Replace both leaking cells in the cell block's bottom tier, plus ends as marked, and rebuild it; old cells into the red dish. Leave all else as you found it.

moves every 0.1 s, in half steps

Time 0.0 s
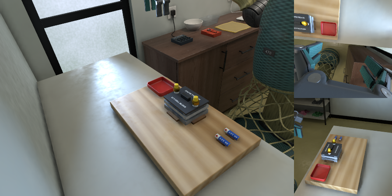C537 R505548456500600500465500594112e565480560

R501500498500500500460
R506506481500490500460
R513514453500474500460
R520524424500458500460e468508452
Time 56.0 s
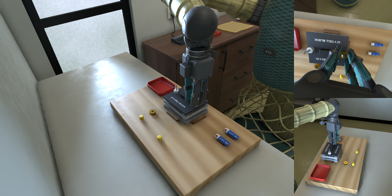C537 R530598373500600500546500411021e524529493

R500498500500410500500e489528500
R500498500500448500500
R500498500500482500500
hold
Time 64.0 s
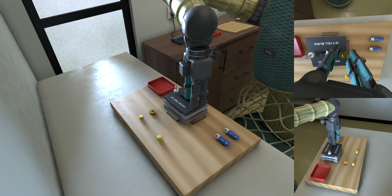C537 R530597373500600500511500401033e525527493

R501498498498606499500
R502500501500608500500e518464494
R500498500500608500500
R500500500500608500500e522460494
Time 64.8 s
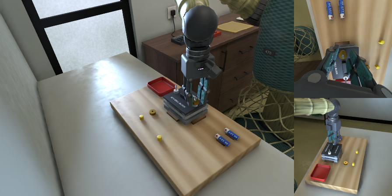C537 R530597373500600500400500495033e535510490

R501498498498612499500e531456487
R500500500500612500500e535456484
R500498500500612500500
R502498501500614500500e545452480
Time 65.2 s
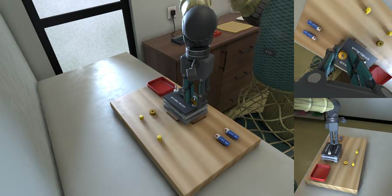C537 R529597373500600500430500572033e543500486

R503498499500614500500
R500500500500614500500e550454473
R500498500500616500500
R500500500500618500500e559456466
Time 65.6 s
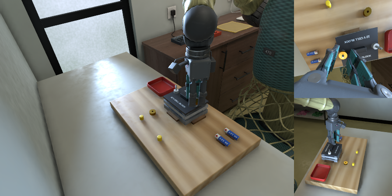C537 R529597374500600500510500600033e554489480

R502500501500618500500
R502500501500618500500e566460460
R501498498500620500500
R501500498500618500500e572470452
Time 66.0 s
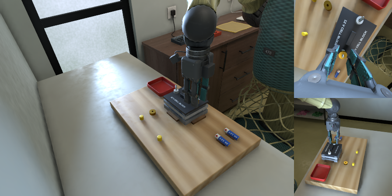C537 R529597373500600500584500554033e568481471

R500502500500614500500
R500502500500578500500
R500500500500532500500
hold
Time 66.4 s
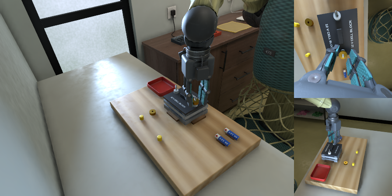C537 R529597373501600500599499511033e579477464

hold
R502500501499500502467
hold
hold
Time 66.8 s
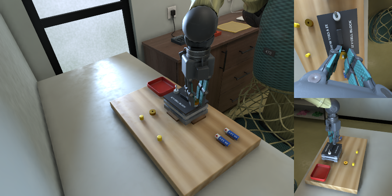C537 R530597374500600500599500511020e580477464

hold
R498498499500496500500e490504504
R498498499500460500500e467510521
R500498500500416500500
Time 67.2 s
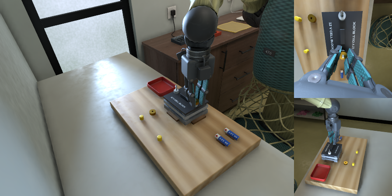C537 R529597373500600500595500531020e577478466

R500498500500394500500e429526546
R500498500501390498500
R500498500501388498500e427536546
R500498500500388500500
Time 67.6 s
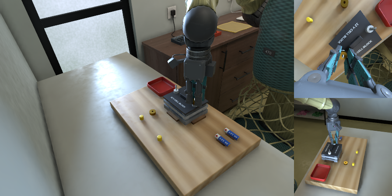C537 R530597373500600500540500591020e562484475

R500498500500388500500e434544540
R500498500501388498500
R500498500501388498500e441548532
R501498498500388500500
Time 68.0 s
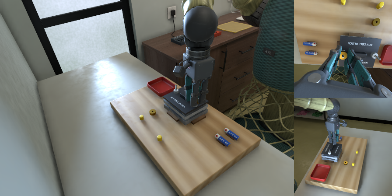C537 R530597373500600500458500591020e549493483

R501498498500388500500e450548527
R500498500500388500500
R500498500500388500500e456550523
R500498500500388500500
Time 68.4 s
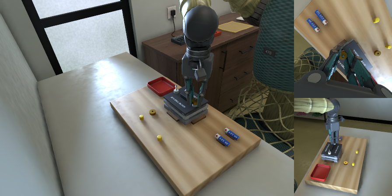C537 R530597373499600500404499529020e539504488

R500498500501390498500e463550515
R500498500501392498500
R500498500500392500500e469546511
R500498500500392500500
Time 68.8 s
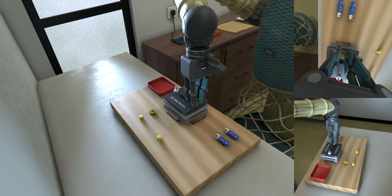C537 R530597373500600500413500450020e532514491

R500498500500392500500e475542507
R500498500500394500500
R500498500500394500500e479540504
R502498501500394500500
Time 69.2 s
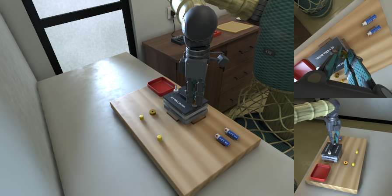C537 R530597373500600500476500403020e527522493

R503500499502392501500e483538504
R501500498502392501500
R500498500502394501500e487534501
R500498500500394500500e486536503
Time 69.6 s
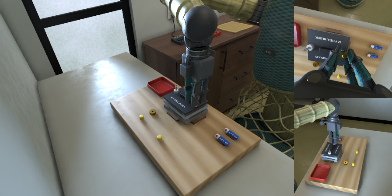C537 R530597373500600500553500415020e524530493

R500498500500406500500
R500498500500446500500
hold
R500498500500498500500
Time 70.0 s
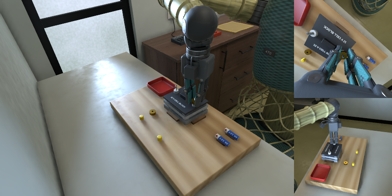C537 R530597373500600500578500438020e523533494

hold
hold
R500498500500516500513e501498498
R500496500500536500500
R500496500500564500500e505484498
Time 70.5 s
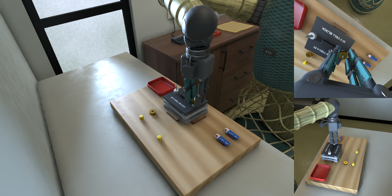C537 R530597373500600500570500428033e523532494

R503498499500588500500
R501500498500602500500e512470496
R500498500500606500500
R500500500498606499500e516466498
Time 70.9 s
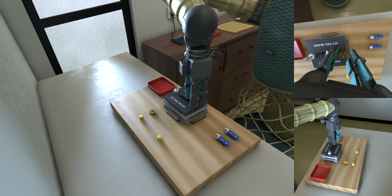C537 R530597373500600500505500400033e526526493

R500498500498608499500e516466498
R502500501500608500500
R500500500500608500500e520460493
R501498498500608500500
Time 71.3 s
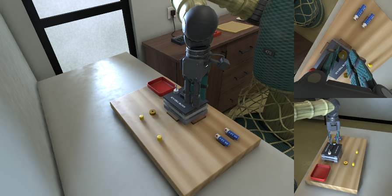C537 R530597373500600500431500428033e530518492

R500498500501608498500e523462492
R502498501500606500500
R502500501500608500500e527460492
R500498500500608500500
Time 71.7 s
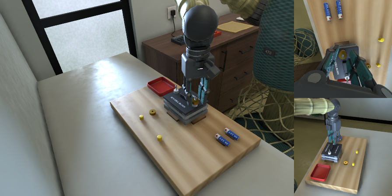C537 R530597373500600500400500501033e535509490

R498500499500608500500e533456488
R500498500500612500500
R502500501500614500500e542452483
R502498501500614500500
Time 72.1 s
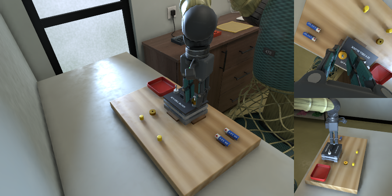C537 R529597373500600500434500575033e544498486

R500500500500614500500e549454477
R500498500500616500500
R500500500500618500500e556454469
R501498498500618500500
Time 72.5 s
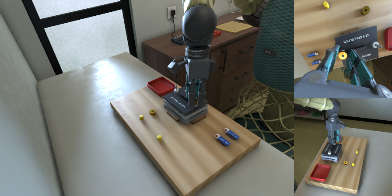C537 R529597374500600500514500599033e555488480

R500500500500618500500e565460462
R502500501500618500500e566464460
R502500501500618500500
R500500500500618500500e574470451
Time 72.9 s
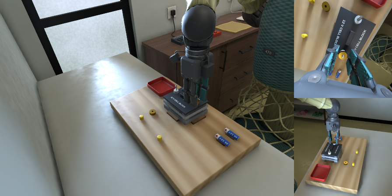C537 R529597374501600500586500551033e570480470

R501502498502592501500
R500502500502544501500
R499500502
R499500502500500500500
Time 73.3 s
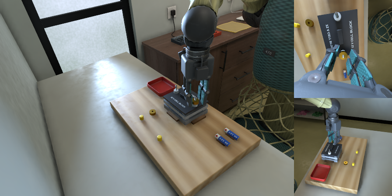C537 R529597374500600500599500511033e578477465

hold
R503500499500500500467
hold
hold
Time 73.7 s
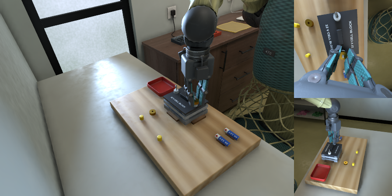C537 R529597374500600500599500511020e578477465

hold
R500500500500474500500e478506517
R500500500500430500500
R497498501498398499500e433524546
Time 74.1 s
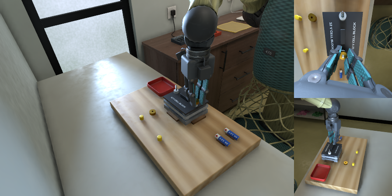C537 R530597374500600501594500534020e574479468

R498498499498388499500e426530549
R500498500500388500500e427534546
R500498500500388500500
R500498500498388499500e436542541
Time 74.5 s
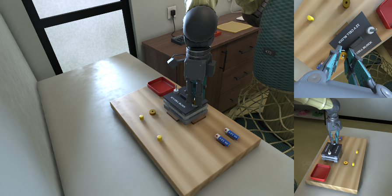C537 R529597374500600500537500593020e559486477

R500498500500388500500
R498498499500386500500e441550534
R500498500500388500500
R500498500500388500500e450550527
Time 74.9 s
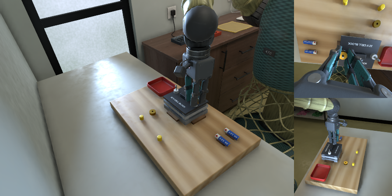C537 R530597373500600500455500589020e547496484

R500498500500388500500
R500498500500388500500e457548519
R500498500500388500500
R500498500500390500500e463548515
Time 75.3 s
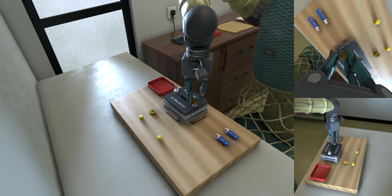C537 R530597373500600500403500525020e537506489

R500498500500390500500
R500498500502392501500e470546509
R500498500502394501500
R501500498500394500500e476542505
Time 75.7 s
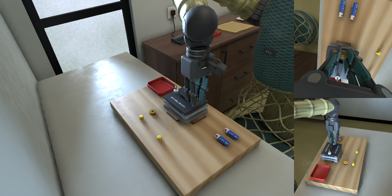C537 R530597373500600500415500447020e531516492

R500500500500394500500e475544507
R500498500500392500500
R500498500500392500500e481538503
R500498500502394501500
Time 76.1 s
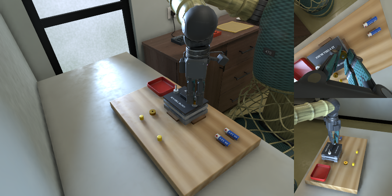C537 R530597373500600500480500402020e526525493

R500498500502392501500e487532501
R500498500502392501500e485538500
R500498500500392500500
R500498500500398500500e489530500
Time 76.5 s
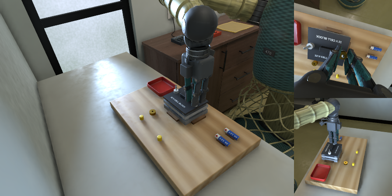C537 R530597373500600500557500418020e523532493

R500498500500434500500
hold
R500498500500496500500
hold
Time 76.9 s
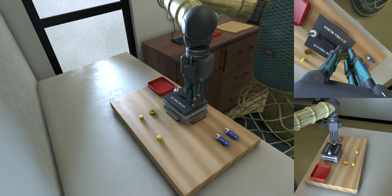C537 R530597373500600500578499438020e522535494

R500498500500502500513
R500498500500514500500
R500498500500530500500
R501498498500560500500e505484498
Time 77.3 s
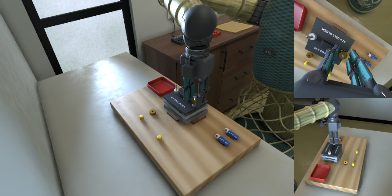C537 R530597373500600500567500426033e523533494

R503498499500588500500
R502500501500602500500e512470498
R500498500500606500500
R500500500500608500500e514468497
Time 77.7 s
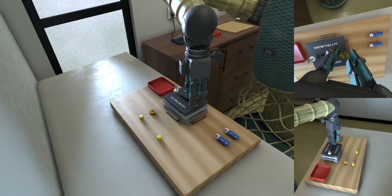C537 R529597373500600500497500400033e525527493

R500498500500608500500
R502500501500608500500e518466494
R501498498500608500500
R501500498498608499500e522462494
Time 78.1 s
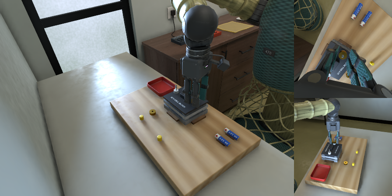C537 R530597373500600500425500434033e529519492

R500498500498608499500
R499498502500608500500e525458493
R500498500500608500500
R501500498500608500500e529458488
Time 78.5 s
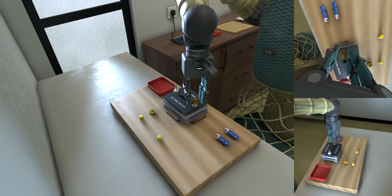C537 R529597373500600500400500509033e535509490

R500500500500608500500
R500500500500610500500e537456485
R502498501500612500500
R502498501500614500500e543452481
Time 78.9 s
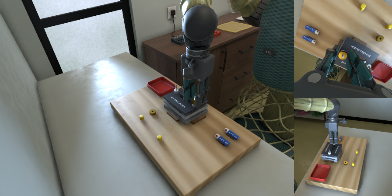C537 R529597373500600500440500580033e543500486

R500498500500614500500
R500500500498616499500e552452474
R501500498500618500500e555454471
R502498501500620500500
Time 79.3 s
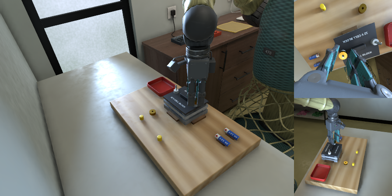C537 R529597373500600500523500597033e554489480

R500500500500618500500e565456462
R500500500500618500500
R500500500500618500500e569466457
R502500501500620500500
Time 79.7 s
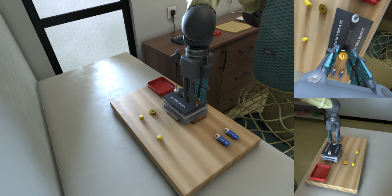C537 R529597374500600500590500543033e568481471

R502502501500596500500e557478461
R500500500500548500500
R498500499500514500500
hold
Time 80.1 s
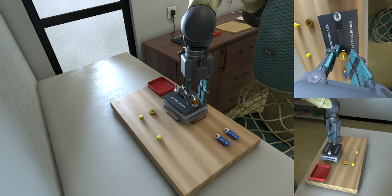C537 R529597374500600500599500511033e576478466

hold
R502500501
R499500502500498500467
R500500500
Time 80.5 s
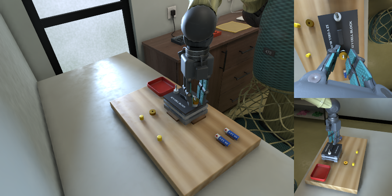C537 R529597374500600500599500512021e576478466

hold
hold
R500500500500496500500
R500500500500458500500
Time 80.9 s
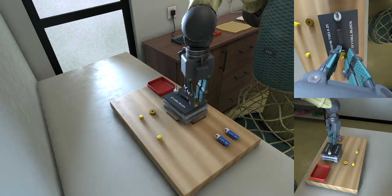C537 R529597374500600500599500517020e576478466

R500500500500414500500e446520536
R500500500500392500500e431530547
R500500500500388500500
R500500500500388500500e431538543
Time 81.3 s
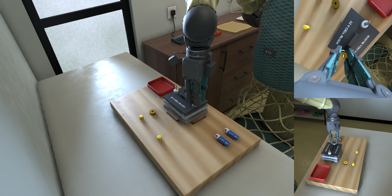C537 R529597374500600501557500582020e564483474

R500500500500388500500
R498500499499388497500e435546538
R500498500501390498500e438550535
R500498500500388500500
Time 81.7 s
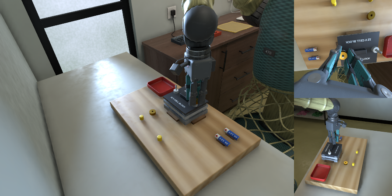C537 R530597373500600500476500597020e550493483

R500498500500388500500e450548527
R500498500500388500500
R500500500500388500500e457548521
R500498500500388500500
